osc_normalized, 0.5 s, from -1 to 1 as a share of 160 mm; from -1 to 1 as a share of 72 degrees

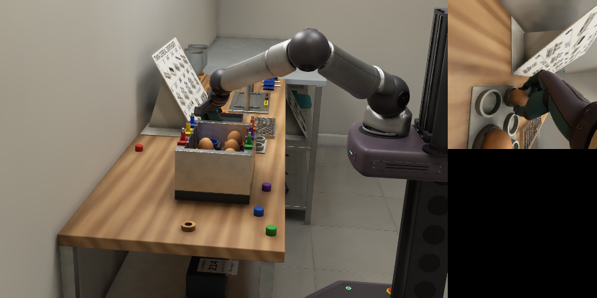R 557 -162 42, -32 -39 -86, 76 -64 0, 21, tips 15 21 125, 15 72 126, 7 44 74, -10 40 66, -21 39 59. Base. Camera 375 1628 593, 8 -94 -33, -99 -10 3

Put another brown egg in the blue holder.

[0.001, 0.010, 0.107, 0.000, 0.001, 0.007, 0.90, 0.003, 0.031, -0.006, 0.005, -0.031, -0.011, 0.000, 0.000, -0.033, 0.001, 0.000, -0.035, 0.003, -0.001, -0.027, 0.000, 0.000, 0.000]
